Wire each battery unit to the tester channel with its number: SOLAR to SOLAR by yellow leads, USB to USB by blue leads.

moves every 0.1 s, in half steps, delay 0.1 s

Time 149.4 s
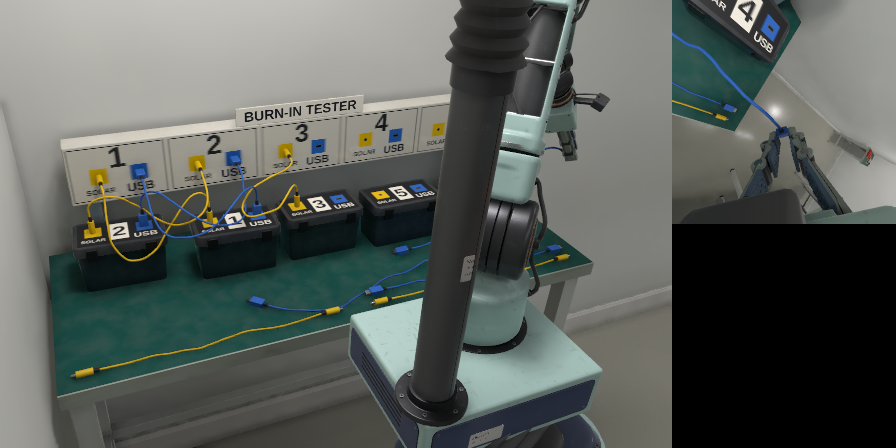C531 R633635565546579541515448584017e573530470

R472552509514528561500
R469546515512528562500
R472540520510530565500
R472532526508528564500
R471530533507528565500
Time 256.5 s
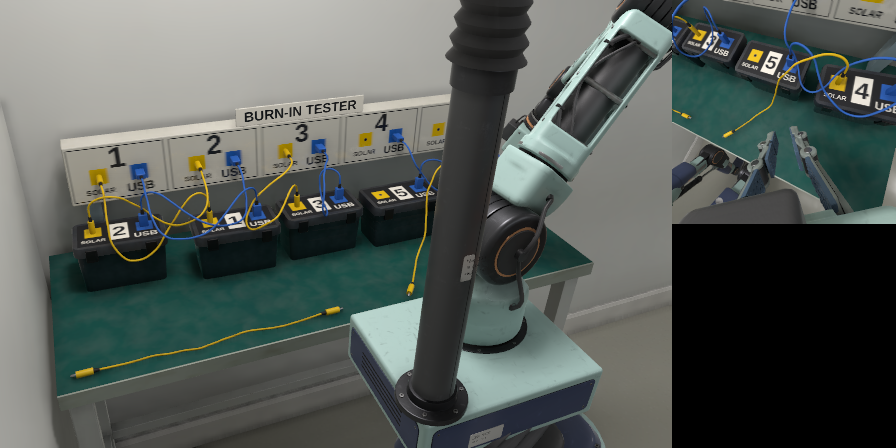C531 R583654544459589519545501589024e606541459

R460508470497434506500
R460506470500434506500
R457506470500434506500
R457508470499434504500
R457510472499434504500
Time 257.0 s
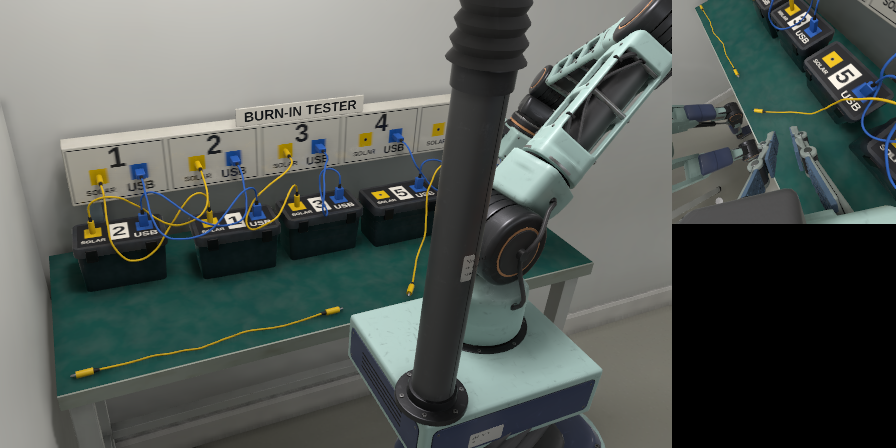C531 R572656535452587489483503598024e611550467

R454512473499432504500
R453514471499432504500
R456518471500434506500
R459522474500436506500
R457534472499436504500
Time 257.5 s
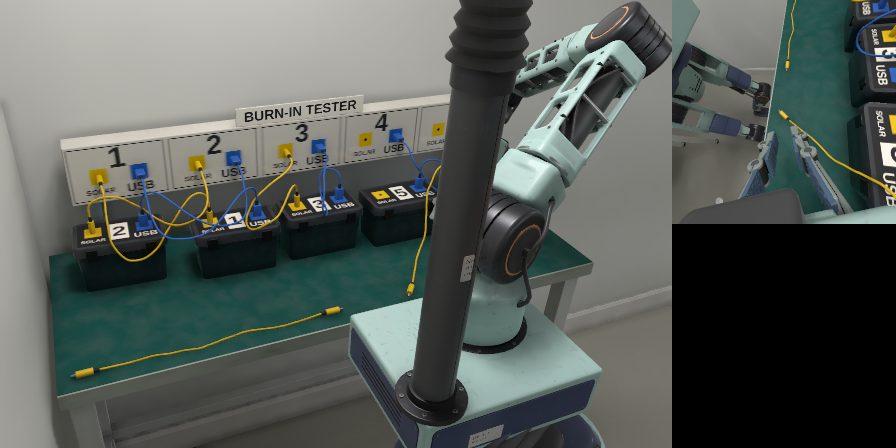C531 R560660527465585461428502569024e607558480

R451552470500436503500
R456568474500454503500
R467582479501480501500
R479584488
R487566493
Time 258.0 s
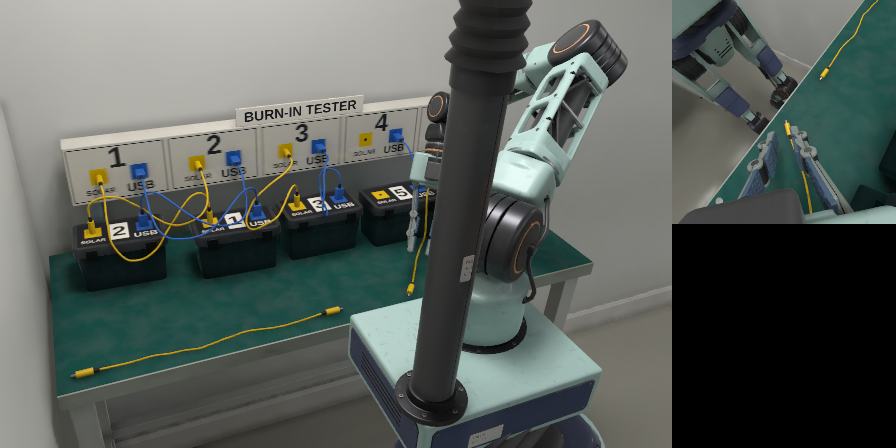C531 R549675520484584449405500530024e600568494

R493542496500500500500
R499518499
hold
hold
R499506496
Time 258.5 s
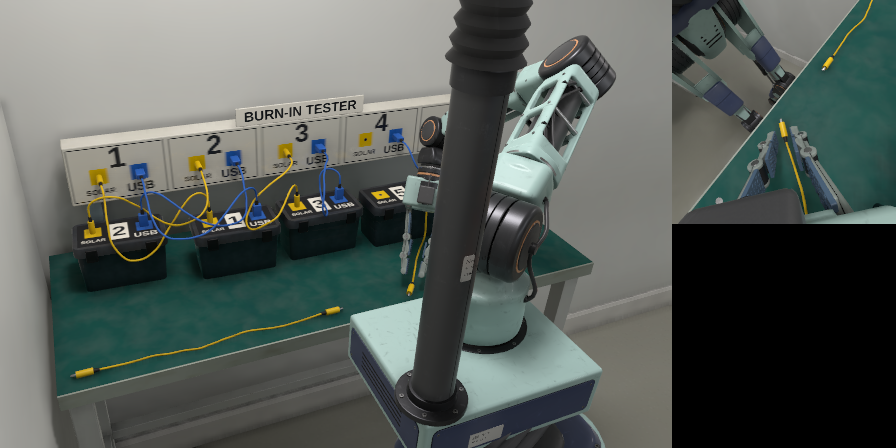C531 R547686519484584449404500530024e599574497

R498516490501502499500e507506498
R498524487e508510500
R497524489
R496520490
R497514492
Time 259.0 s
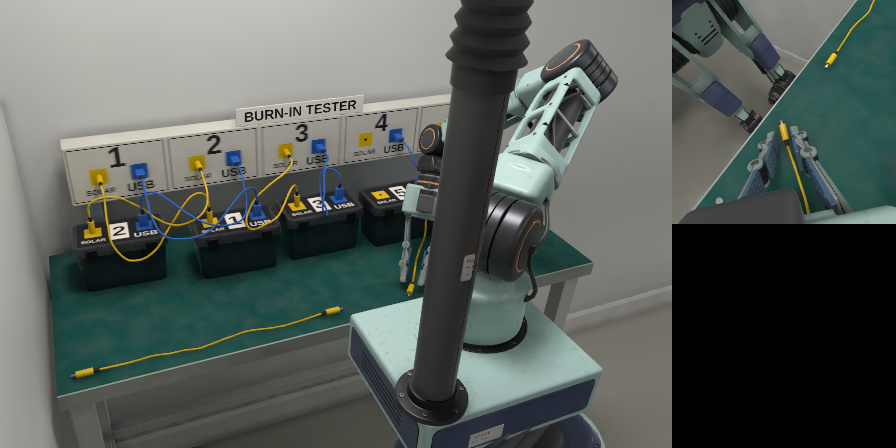C531 R547690517484585449405500530024e600576498

R500508494
hold
R500502500501500499476
hold
hold
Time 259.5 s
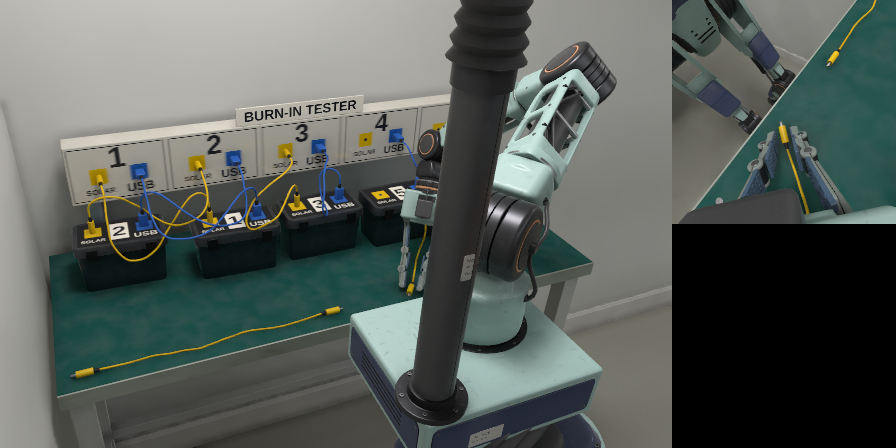C531 R547692516484585449405500530024e600577498

hold
hold
hold
hold
hold
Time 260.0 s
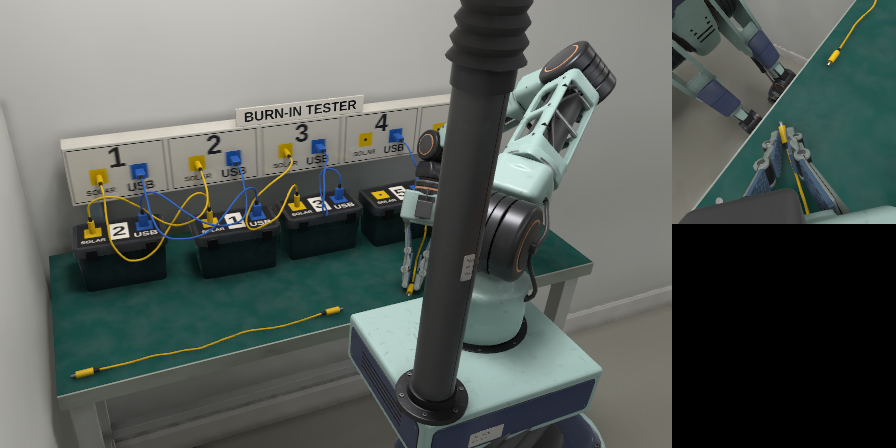C531 R547692516484585450405500530010e600577498

R501470499
R504436496
R506404497500502500500
R507392501499508501500
R503392511499530501500
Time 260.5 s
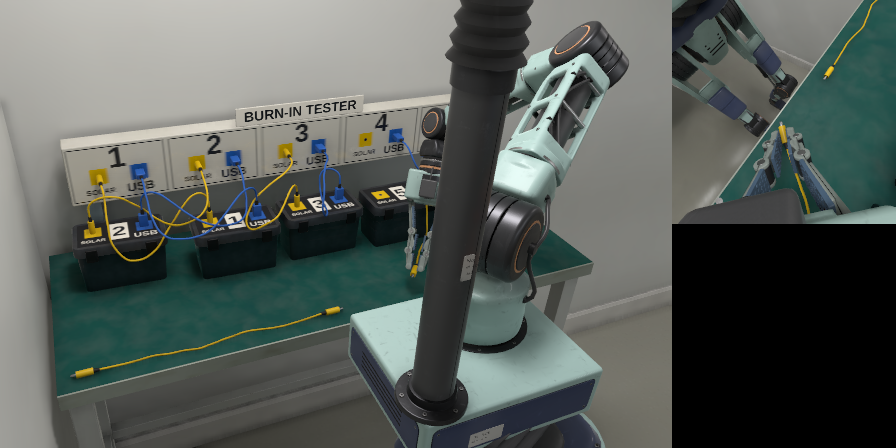C531 R547677515484586451405500532010e600568493

R503398520499552501500
R500414525497564500500
R499426533497568500500
R494436538499570501500e510458443
R492442543500570500500e503460445
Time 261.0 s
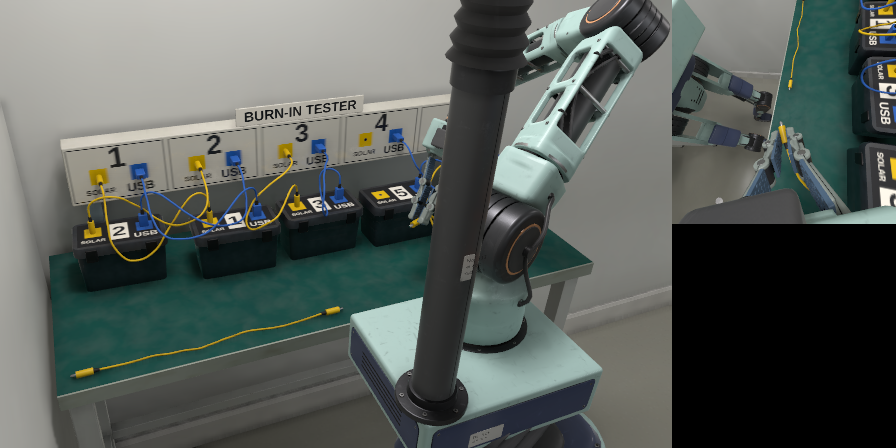C531 R548653522461585465433500575010e603551477

R491448547500568500500e492458451
R488450550500568500500
R487454551500568500500
R487458554500570500500
R484464557500568500500
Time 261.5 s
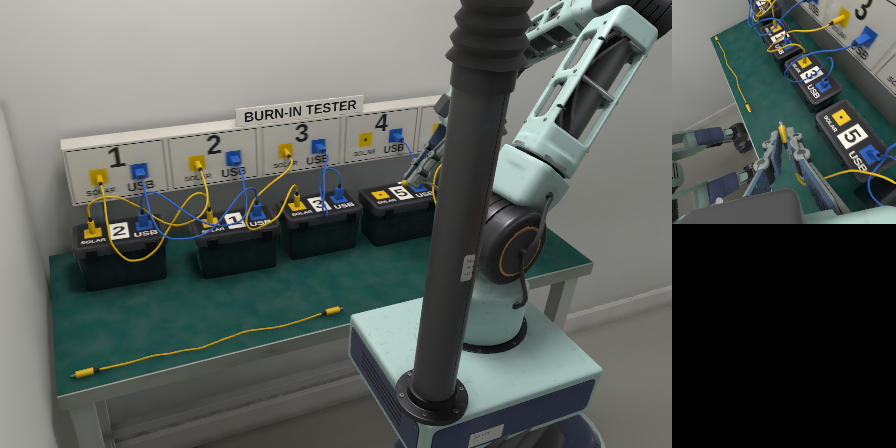C531 R544639535449586496492500600010e600539464

R483470561500568500500
R480476564501568499500
R479486565501568499500
R477498567501568499500
R479512565500568497500
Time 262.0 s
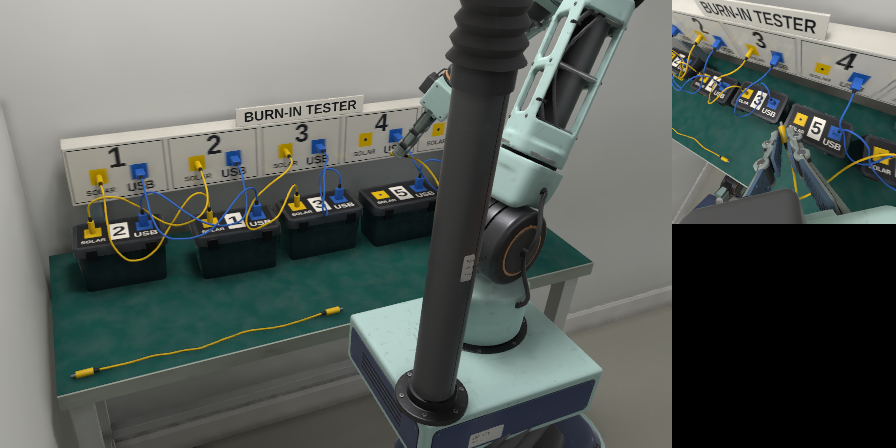C531 R539632552457586528554500584010e586529458

R477520564500568497500
R476526566501566499500e423496537
R473530568501552499500e429510551
R472536573501540499500e429522562
R476534560500522497500
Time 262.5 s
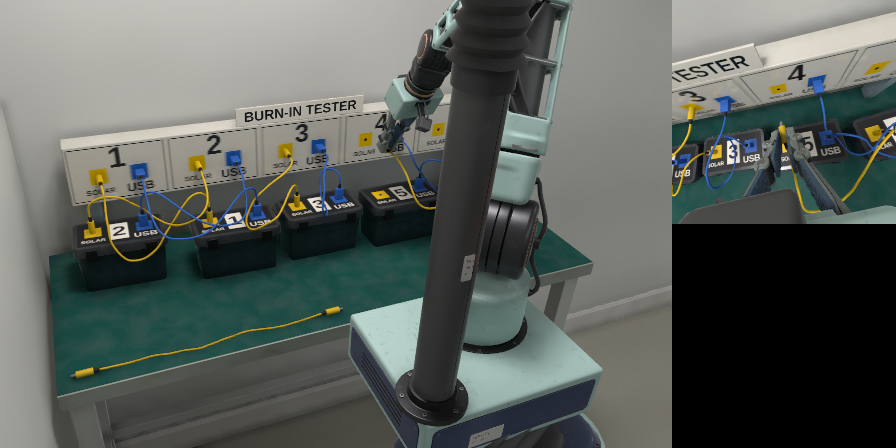C531 R532638570478586546590500543010e567527467

R484528540
R493516521
hold
hold
R501500499500500500500
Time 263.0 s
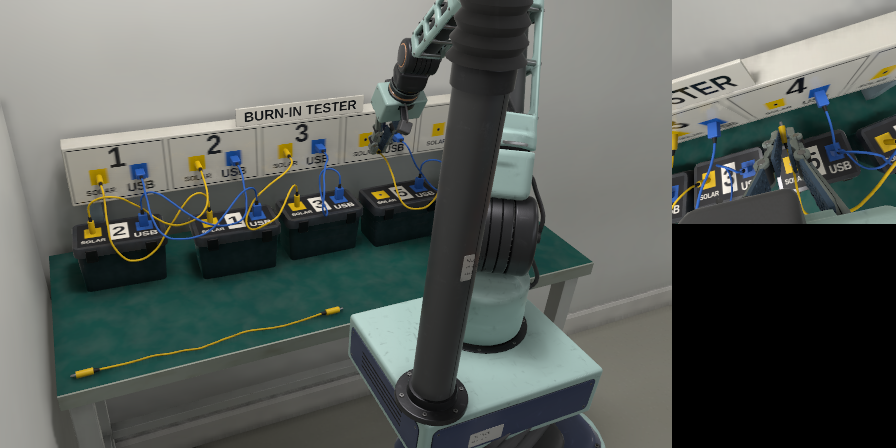C531 R529643578482586548593499537010e560532476

hold
hold
R495500511
R489498523500502500500
R488498527
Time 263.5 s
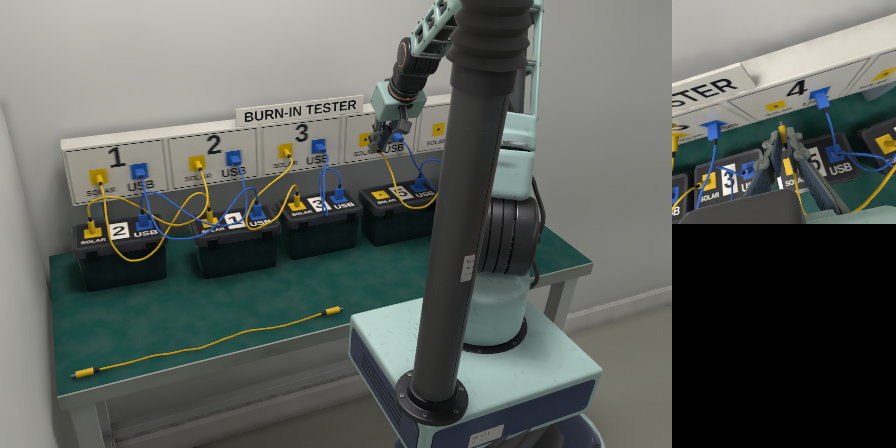C531 R528643580482586548593499536010e560532476

R491500524
R493500521
R495500517
R493500513
R493500513
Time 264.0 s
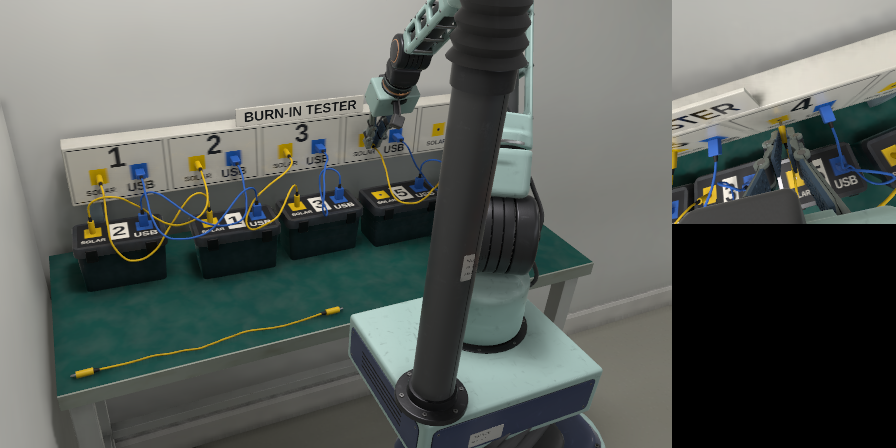C531 R526643585482586548593499536010e557535481

R495500514
R495500517
R492500523
R491500530
R489500534
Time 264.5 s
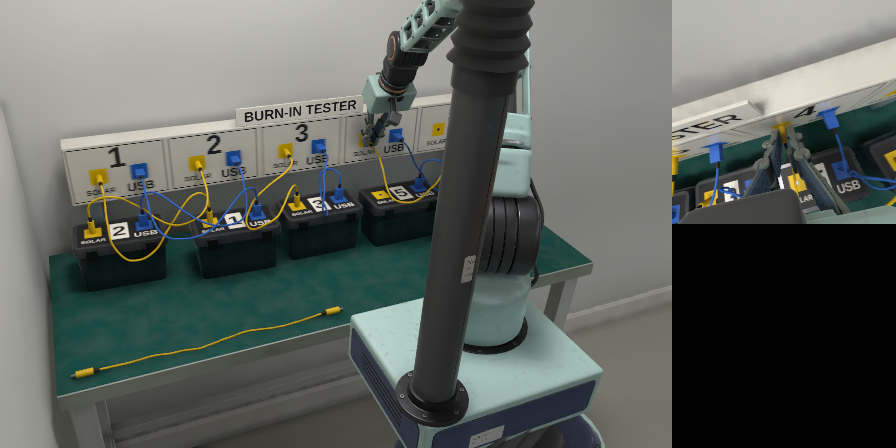C531 R525643588483587547593500536010e556537483

R487500537
R487500540
R488500536
R496502516
R503502500
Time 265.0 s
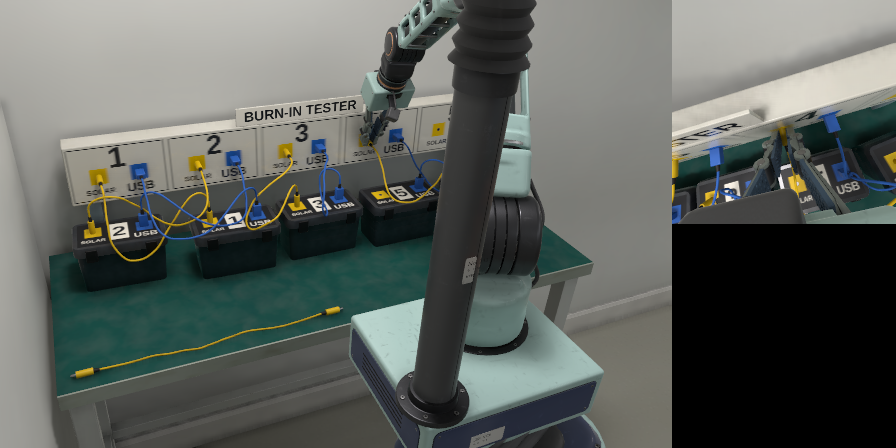C531 R524643589483588545593500536010e556538485

R504500493
R506500491
R506500491
hold
hold
R506500491497500500513
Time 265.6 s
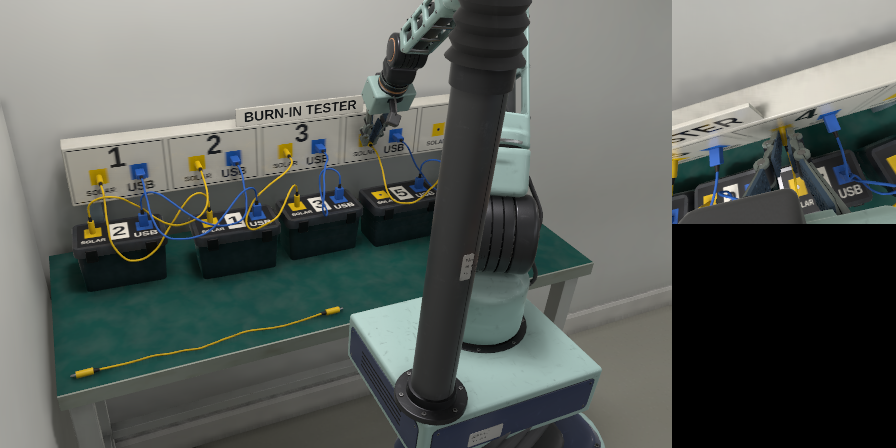C531 R524643589482585549593499536010e557536483

hold
hold
hold
hold
hold
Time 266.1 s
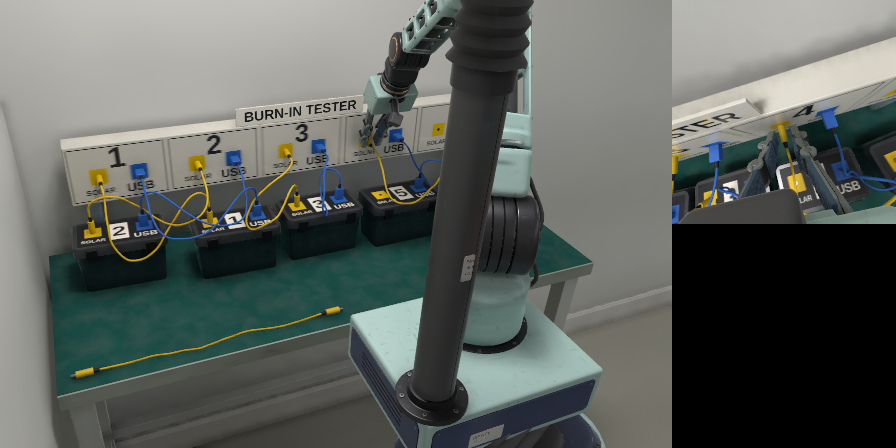C531 R525643587482586548593500536024e557536482

R503486489
R505462469
R500450436500496494500
R487456404494488486500
R474472386488478475500
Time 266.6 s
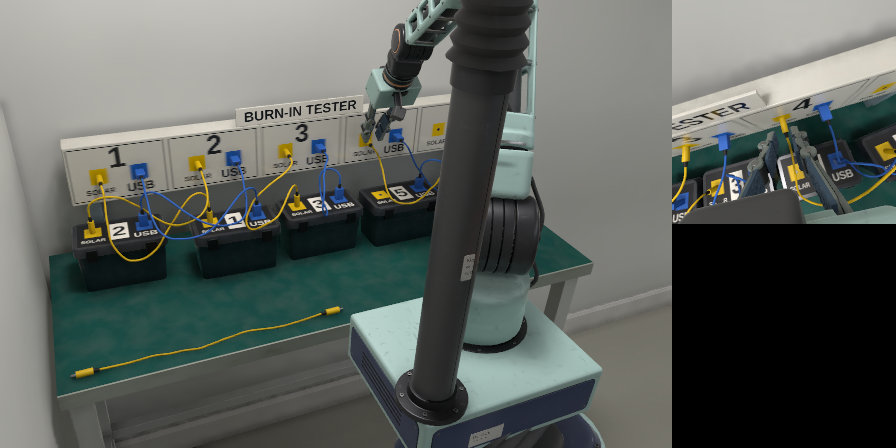C531 R526636580483586548593498537024e557530474

R468486380482468461500
R467496382478460451500
R464500382476458447500
R464500382476458447500
R464500385478458448500
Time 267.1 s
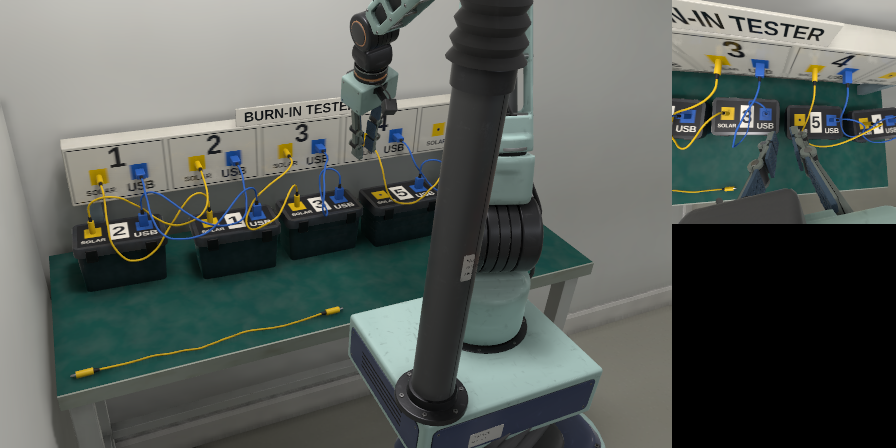C531 R518632549504595532573475564024e547522457

R463506383476458447500
R460512381476456447500
R455520385476456447500
R456532388476458447500
R453548396476458447500e416544550
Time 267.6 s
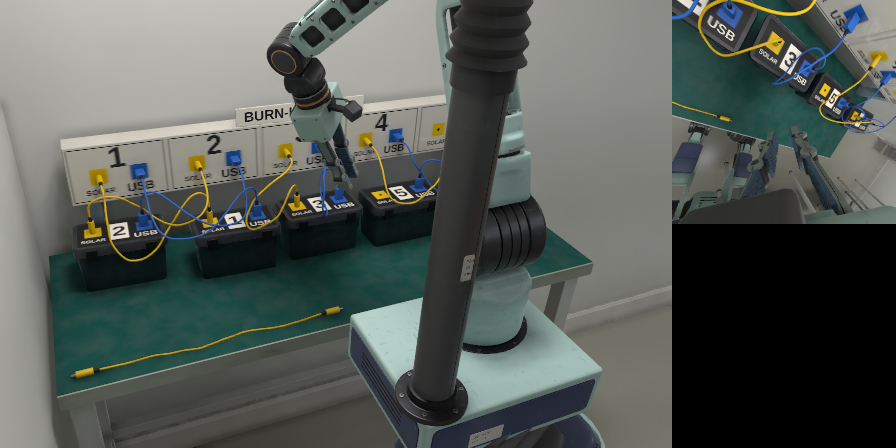C531 R508635517539589523526466590024e536523455

R449564406478458448500e396564558
R448580419476458450500
R449594434478460451500
R459606450479464455500
R472616462484470462500
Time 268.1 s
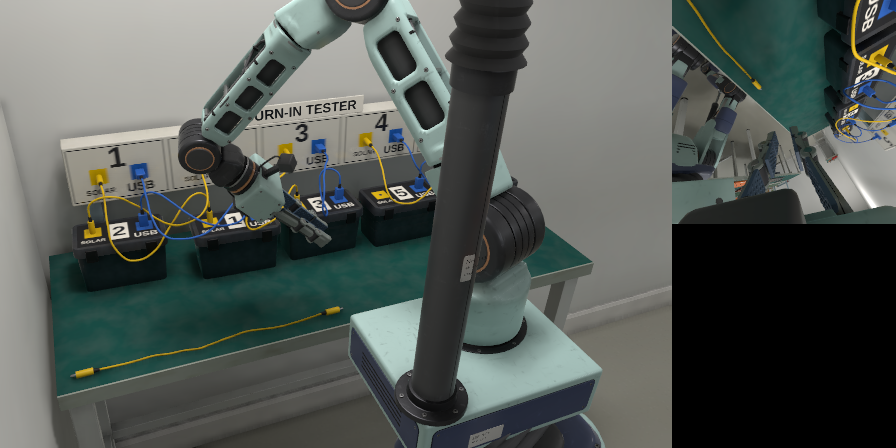C531 R495653493568567528476484596024e507542468

R494614477490478476500
R513608493493488490500
R521588504
R523566508500500503500
R519540507e499524516
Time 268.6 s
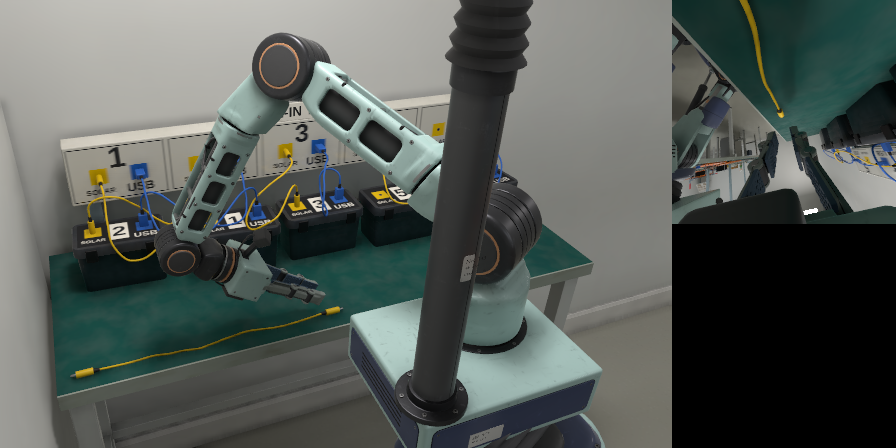C531 R493680488576554535458500591024e486570472

R509516503
hold
hold
hold
R507508504499502499500
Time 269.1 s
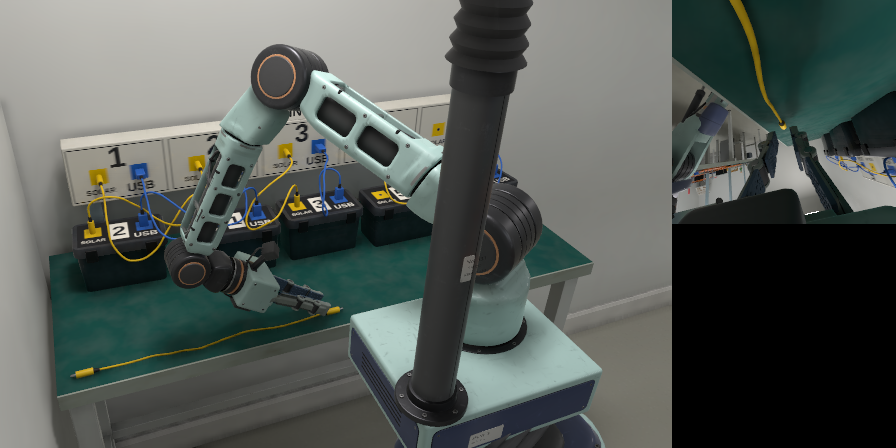C531 R496687489576555536458499591024e485573474

R514516508499504499500
R519520510
R519518510499502499500
R516514507
R511510505
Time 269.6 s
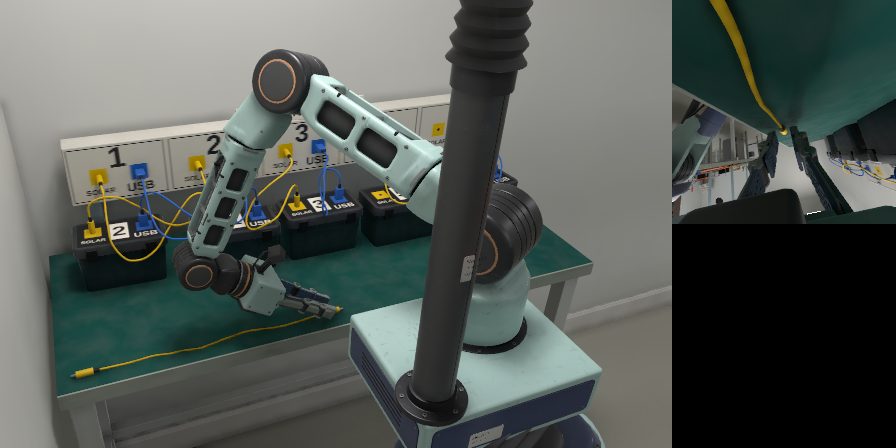C531 R499691491577555534460500592024e486576476

R507506501
hold
hold
R501502501500500500476
hold
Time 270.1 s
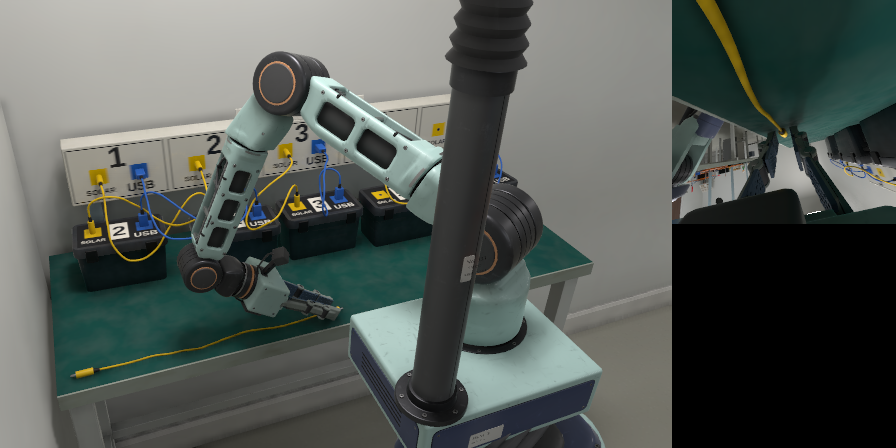C531 R501692492577554534460500592024e486576476

hold
R501502499
hold
hold
hold
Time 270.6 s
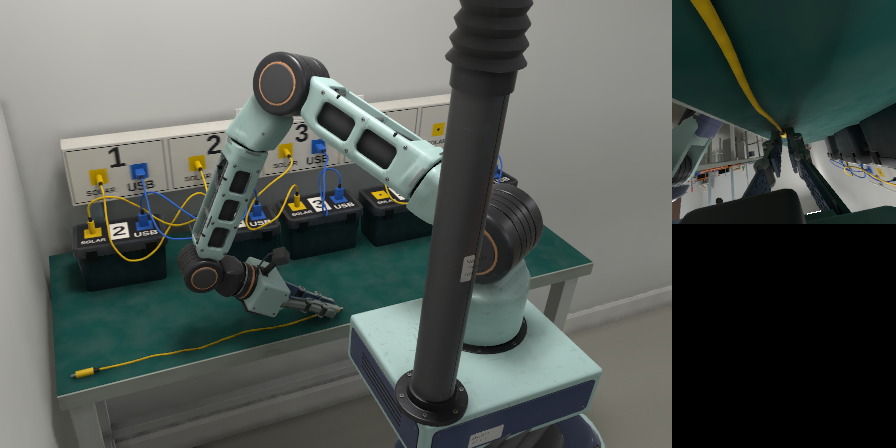C531 R501692492577554534460500592011e486576476

hold
R506470503
R511436505
R521406515
R534392522
R553392532
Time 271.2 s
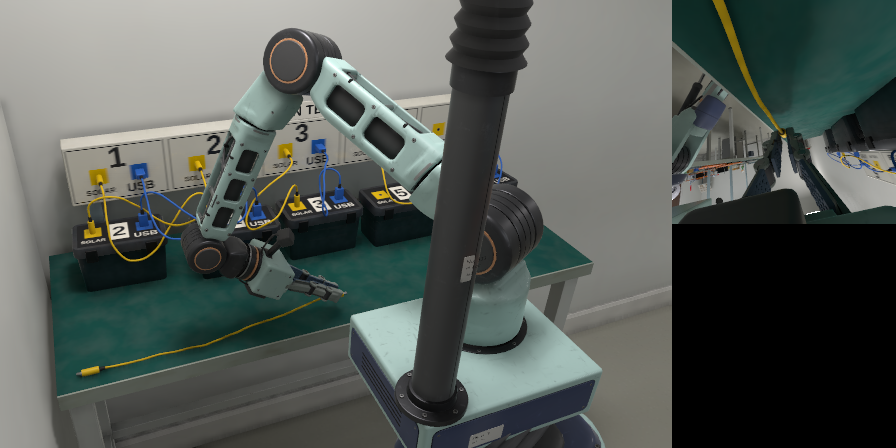C531 R503680494576555534460500591010e491565475

R569398541e581410494
R581414548499502499500
R590422554497504500500
R599432556493514507500
R597440558488524516500
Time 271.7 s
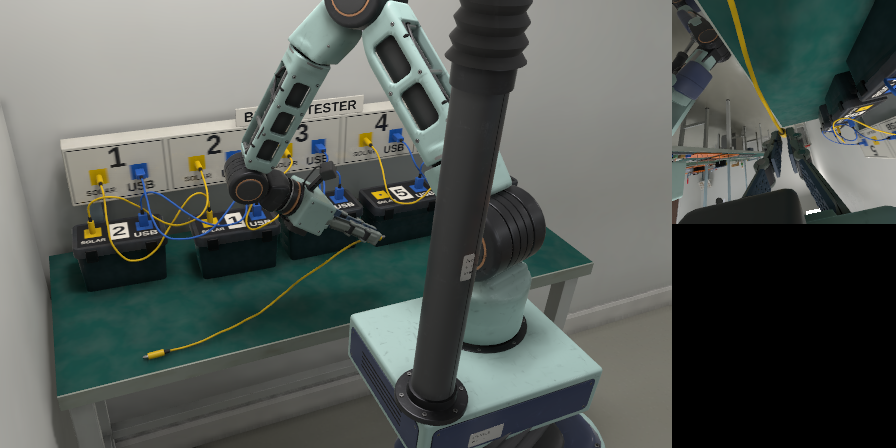C531 R523654505577556532461501592010e514541473

R597444560485534521500
R597446560486540523500
R597446560492546523500
R599448562496552524500
R597456563506556528500
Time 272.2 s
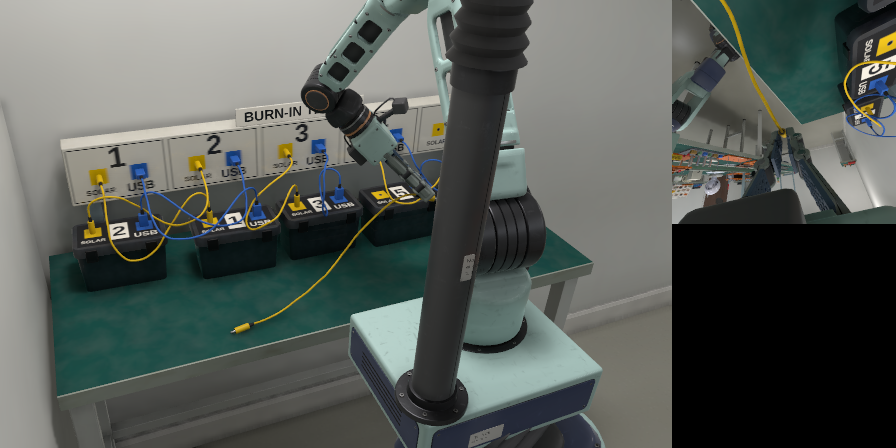C531 R549639522569573500492508599010e540529470

R587472562517558528500
R543510542526554528500
R495544523533552529500
R468554510539548532500
R462548505542544535500
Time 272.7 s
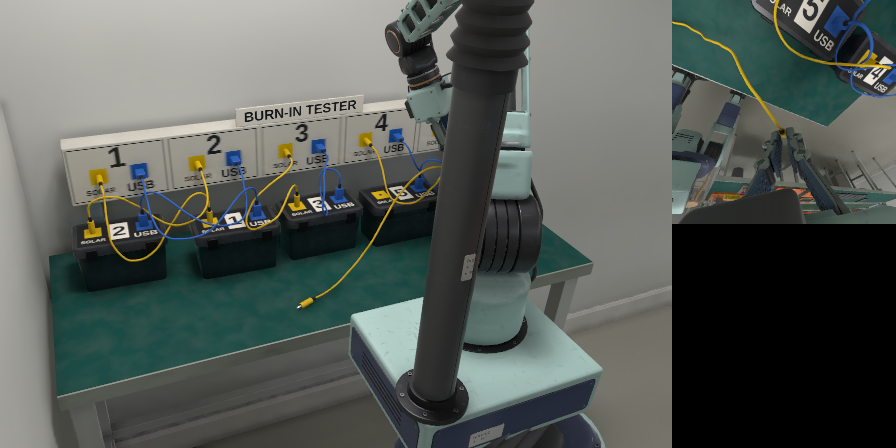C531 R565637535539590484543497590011e553529472

R461542506546542539500
R462534511546538539500
R463530515546536542500
R469524518545532540500
R475520517539526535500
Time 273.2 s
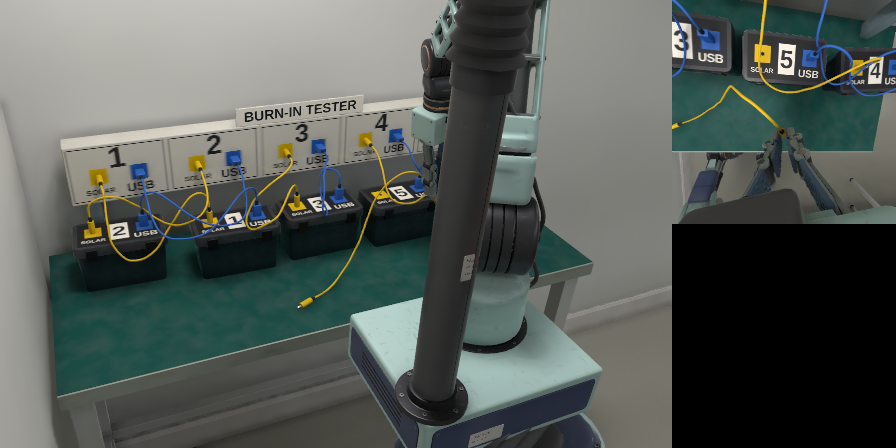C531 R555648538504599515576487563011e558523460

R476516516533520532500
R478516517529518528500
R468518536526516525500
R446524562524512524500
R435524579516508518500
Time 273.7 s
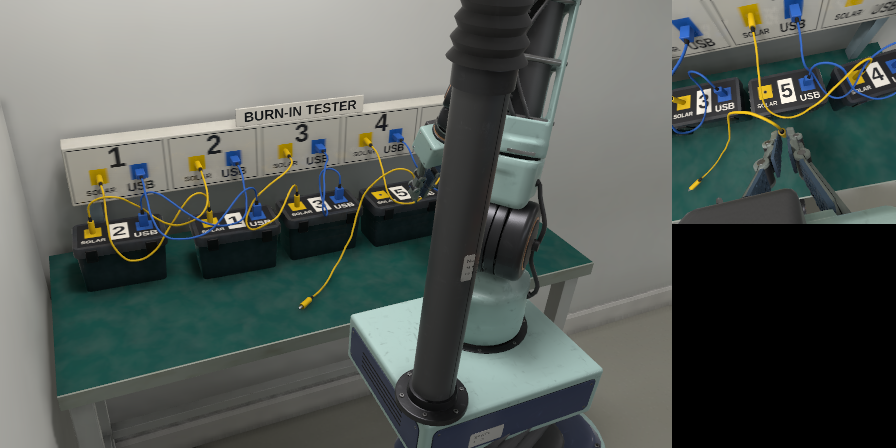C531 R548653544484588545590495543011e569523458

R436518583507504510500
R446512567
R461510549
R479504527
R490500510
